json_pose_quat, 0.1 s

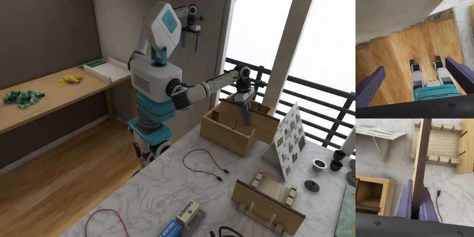R 139 -634 320, 6 -33 -94, -98 -20 0, 10. L 429 96 434, 0 0 -100, 0 -100 0, 128. Base. Camera -735 -1066 982, 55 60 -59, 75 -66 4
{"right": {"position": [0.139, -0.634, 0.320], "rotation": [0.108, 0.762, -0.625, 0.131], "gripper": 0.010}, "left": {"position": [0.429, 0.096, 0.434], "rotation": [0.000, 1.000, 0.000, 0.000], "gripper": 0.128}, "base": [0.000, 0.000, 0.000]}

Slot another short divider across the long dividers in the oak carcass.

{"right": {"position": [0.168, -0.588, 0.317], "rotation": [0.102, 0.763, -0.625, 0.128], "gripper": 0.000}}
